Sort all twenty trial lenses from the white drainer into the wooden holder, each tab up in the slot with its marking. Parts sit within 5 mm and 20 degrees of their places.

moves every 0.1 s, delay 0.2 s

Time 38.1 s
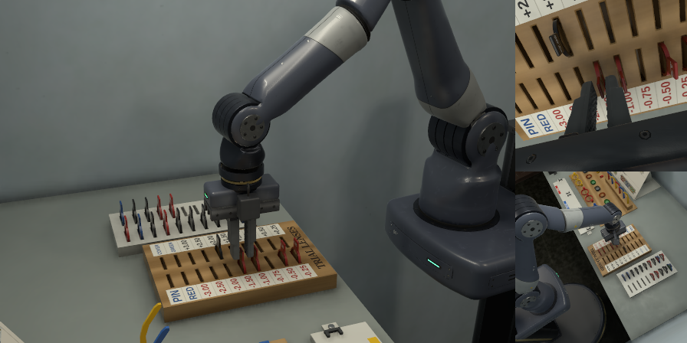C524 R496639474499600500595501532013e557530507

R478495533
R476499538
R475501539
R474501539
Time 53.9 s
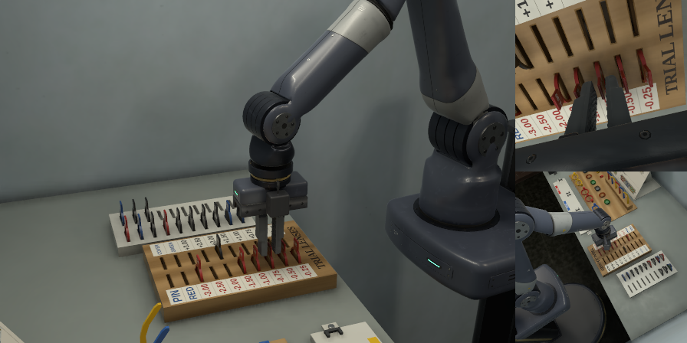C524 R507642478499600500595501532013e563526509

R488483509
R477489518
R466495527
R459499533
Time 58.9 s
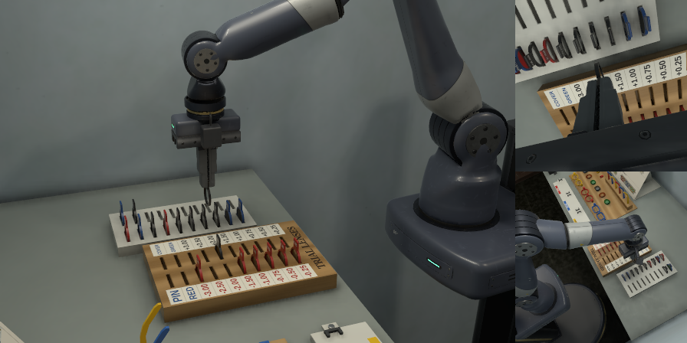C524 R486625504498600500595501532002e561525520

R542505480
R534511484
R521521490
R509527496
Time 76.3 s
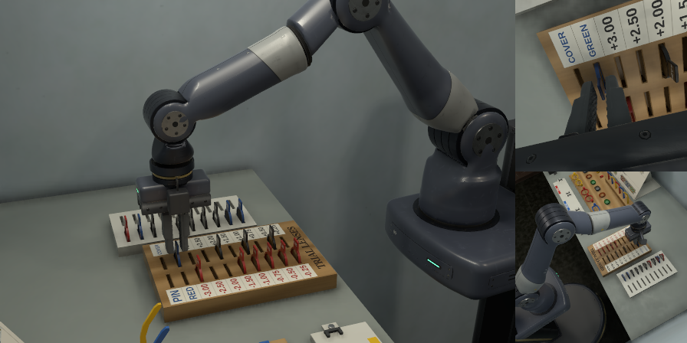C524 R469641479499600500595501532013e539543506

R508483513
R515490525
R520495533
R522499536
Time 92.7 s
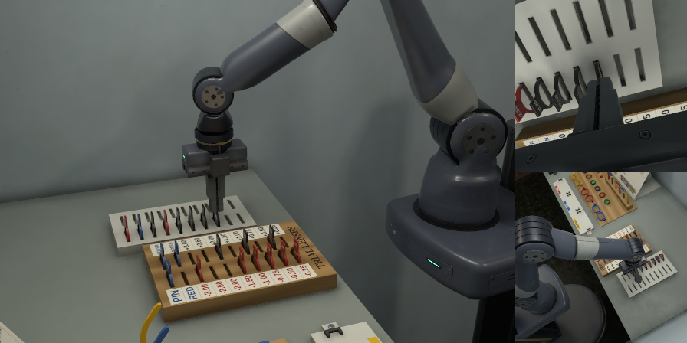C524 R483643518499600500595501532002e549532524

R501478500
R501469499
R502466495
R506470482
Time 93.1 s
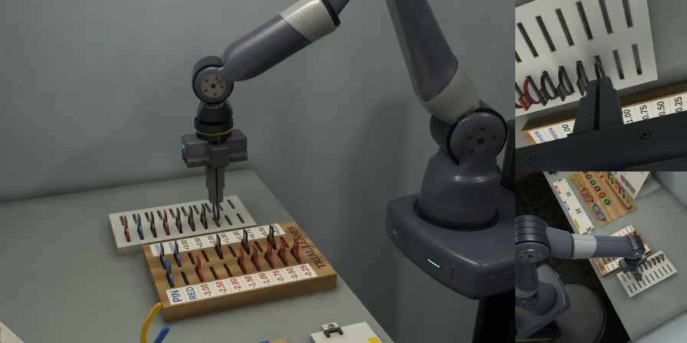C524 R483634517499600500595501532002e553529525

R510478470
R511488467
R510496469
R509500471499500500500
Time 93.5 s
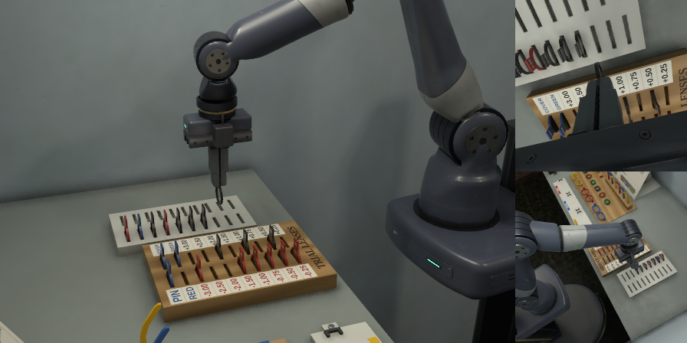C524 R486625506499600500595501532002e559526521

R509501471
R510505469
R510512470
R507522479
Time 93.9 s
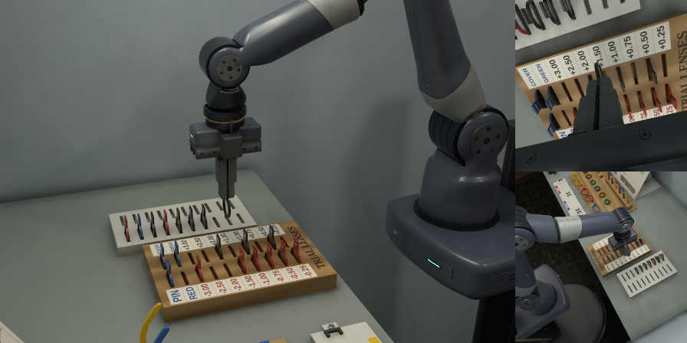C524 R490626493499600500595501532002e561526516

R503527491
R501518498
R501505500
hold
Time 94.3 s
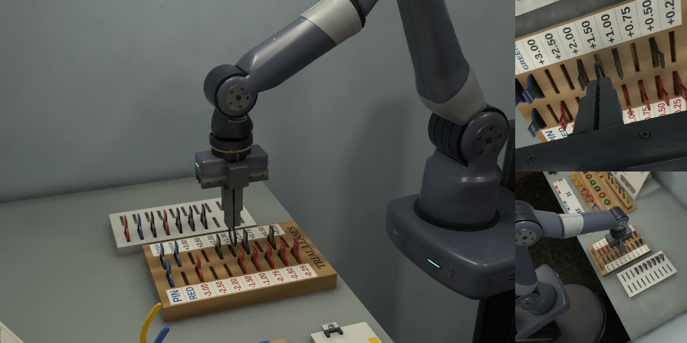C524 R492635487499600500595501532002e557529513

hold
R500506501
R500512502
R500514502
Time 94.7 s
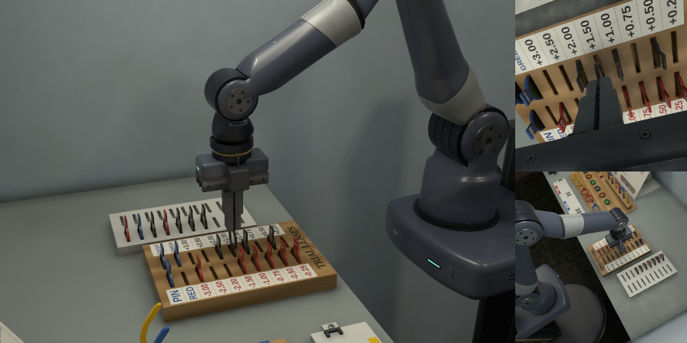C524 R492636487499600499595501532002e557529512

R500512501
R501507501
hold
hold
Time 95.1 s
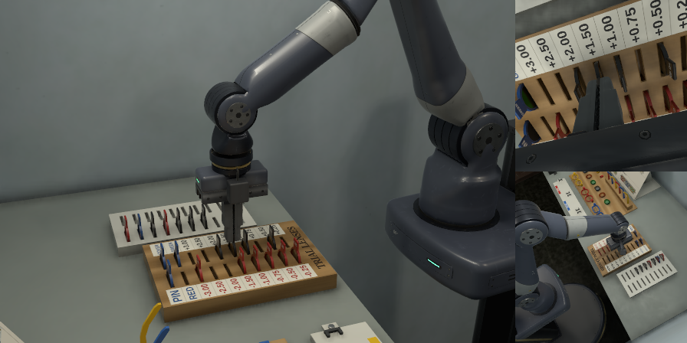C524 R492641487499600499595501532002e554530512

R501499500500500499511
hold
hold
R500499501
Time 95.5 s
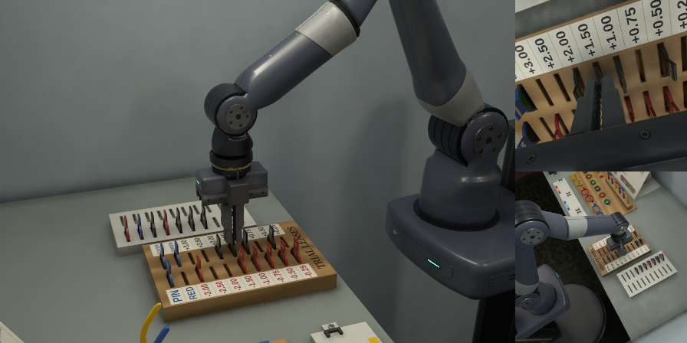C524 R492641487500600499595500533013e554531512

R500498501
R500490501
R499482503
R494483513
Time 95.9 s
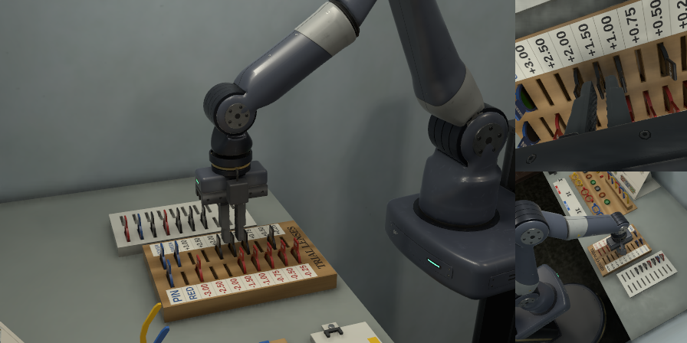C524 R492640487500600499595500533013e555530512

R488489526
R482495535
R480500540500500501500
R479502542
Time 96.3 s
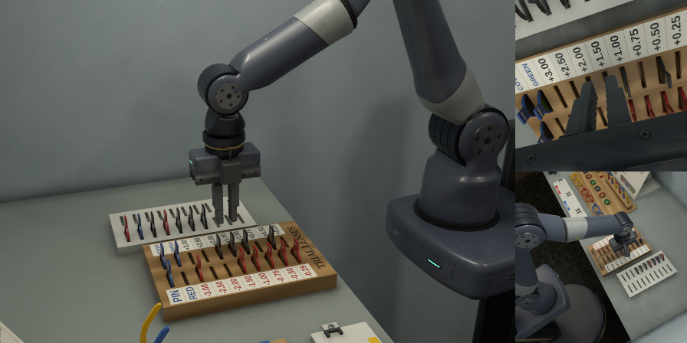C524 R487634497500600499595501532013e555529517

R480502540
R485506532
R490509521
R496506509
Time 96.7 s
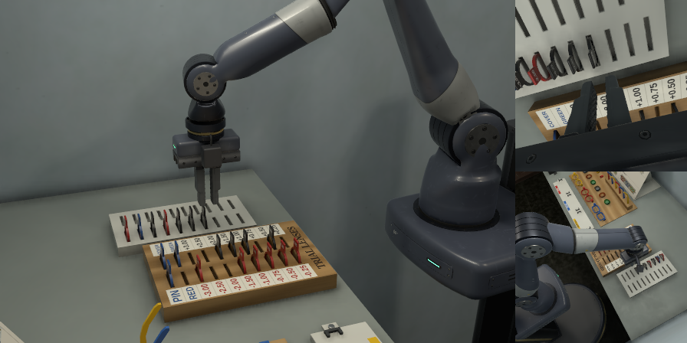C524 R478636513499600499595501533013e549532523

hold
hold
hold
hold
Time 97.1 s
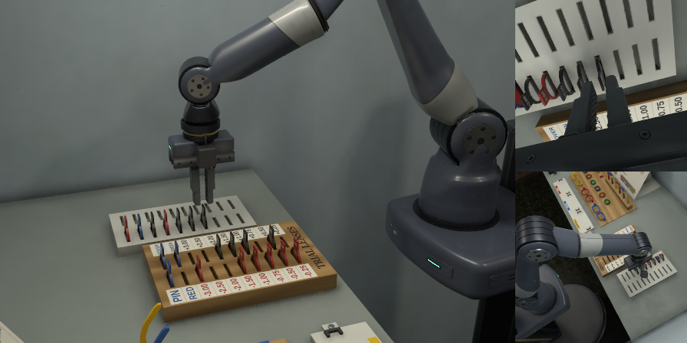C524 R477638516499600500595501533013e548533524

hold
R500500500
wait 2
R501499500
hold
R501504500
R501511500500501500500
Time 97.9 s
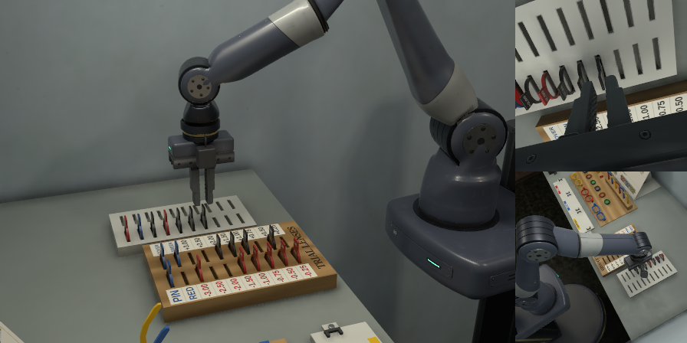C524 R477638515499600500595501533013e548533524

R501513500
R501509500
hold
R501501501
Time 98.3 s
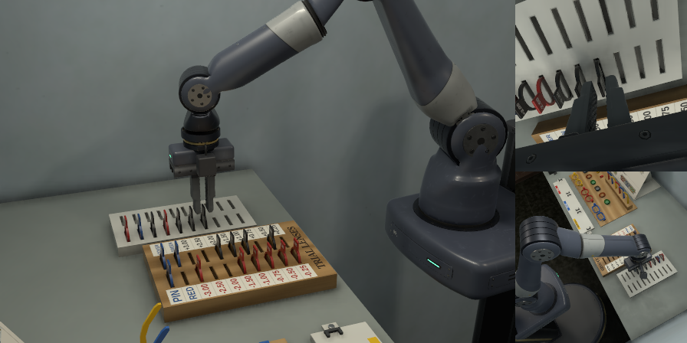C524 R477643515499600500595501532013e546534523

R501500501500500500487
hold
hold
hold
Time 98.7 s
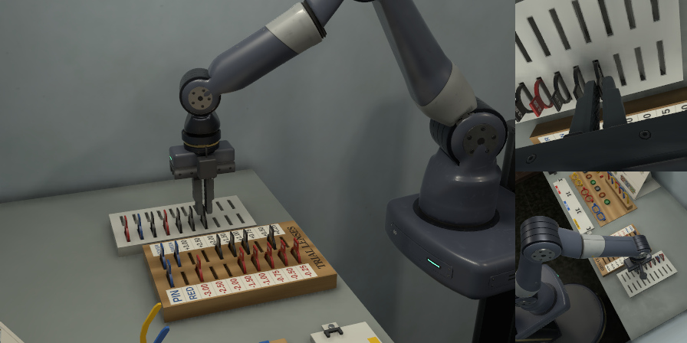C524 R477643515499600500595501532003e546534523

R500498500
R500489500
R501478500
R502468499
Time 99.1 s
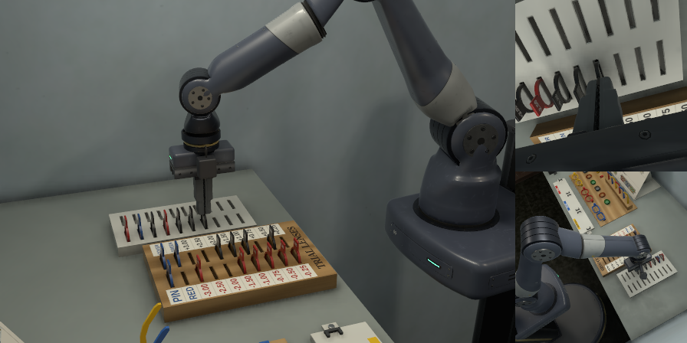C524 R477641515499600500595501532002e546534523

R504465497
R514468488
R524477478
R529487473
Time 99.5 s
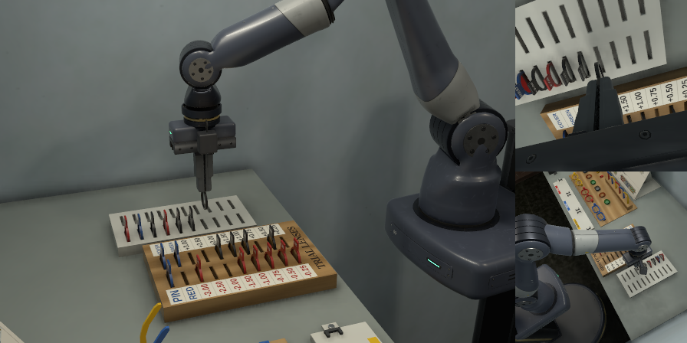C524 R480628513499600500595501532002e554529523

R530496473
R529499474
R529500474
R529505475
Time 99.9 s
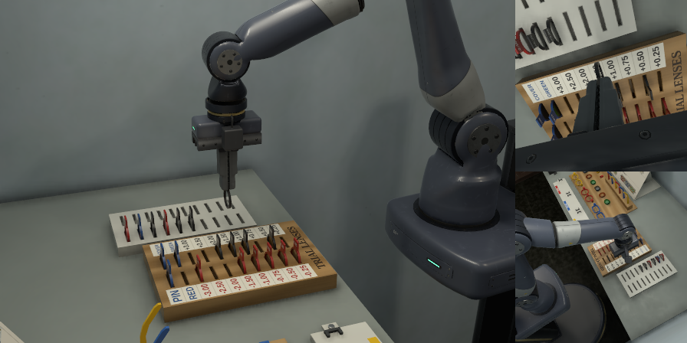C524 R492624501499600500595501532002e564524520

R526512477
R517522485
R508527493
R502518499
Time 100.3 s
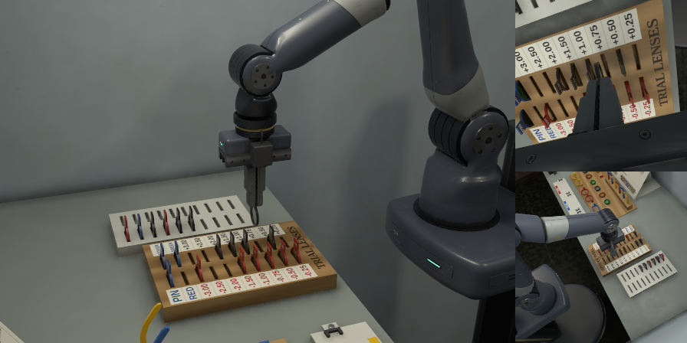C524 R503630491499600500595501532002e568523517

hold
R501500501500499500500
hold
R500500500500500500500
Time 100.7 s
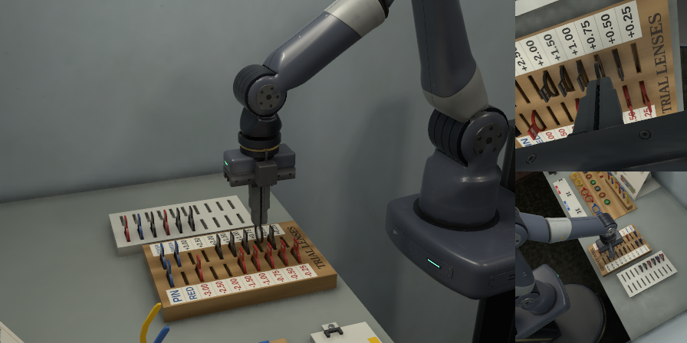C524 R503635491499600500595501532002e565524516

R500501500
R500507501
R500514501
R500515501
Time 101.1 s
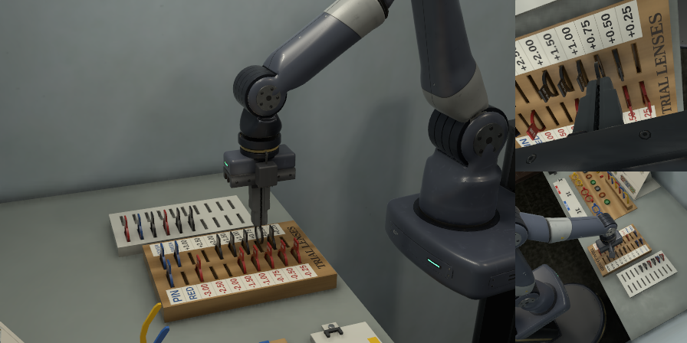C524 R503636491499600500595501532002e565524515

R500513501
R500507501
hold
hold
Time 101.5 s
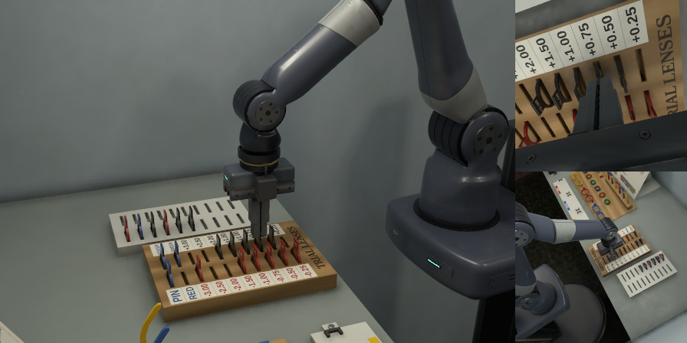C524 R503642491499600500595501532002e561526514

R501499500500500500511
hold
hold
hold
R500498501
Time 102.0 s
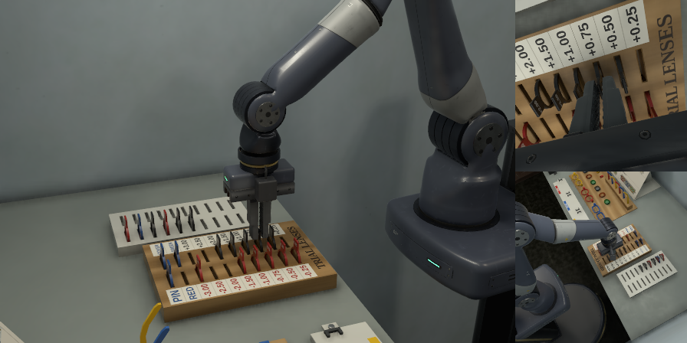C524 R503642491499600500595501532013e561526514

R500490501
R498482502
R489483509
R478489517
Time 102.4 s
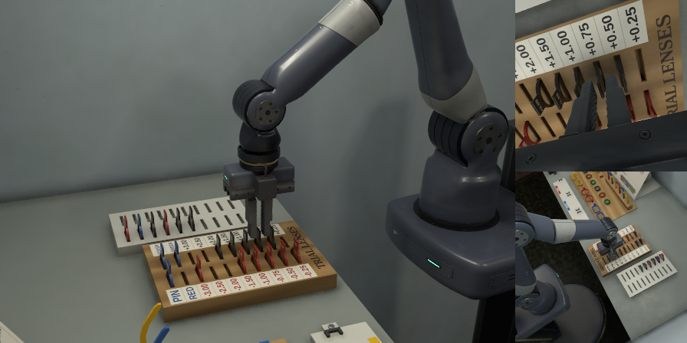C524 R503639491499600500595501532013e563525515

R470496522
R468500523
R467502524
R466502525
